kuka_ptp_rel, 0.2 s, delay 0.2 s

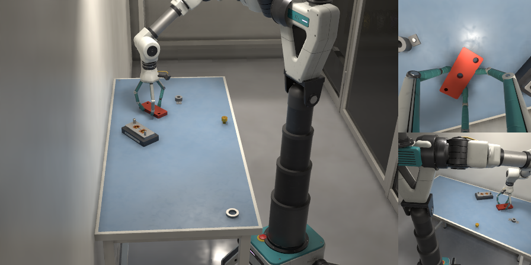R joints 62 82 -99 82 -89 53 163, 378 -557 867, 0 0 -100, 96 27 0, 62, tips 0 -44 199, 28 19 199, -28 19 199. Torso joints 527. Base. Camera 1282 1504 2113, -42 -75 -52, -88 48 1

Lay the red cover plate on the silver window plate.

PTP_REL {A1 1.21, A2 1.61, A3 1.58, A4 2.93, A5 -1.95, A6 2.19, A7 -4.82}
GRIP(47.4)
SET_middle({middle_x -1.0, middle_y -0.2, middle_z 0.0})
